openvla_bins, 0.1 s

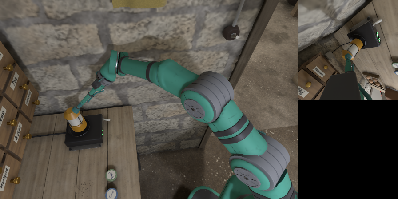R -324 48 873, -68 60 42, 73 61 31, 0. Camera 929, -1 -60 -80

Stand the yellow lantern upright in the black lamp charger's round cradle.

127 128 128 128 128 128 0
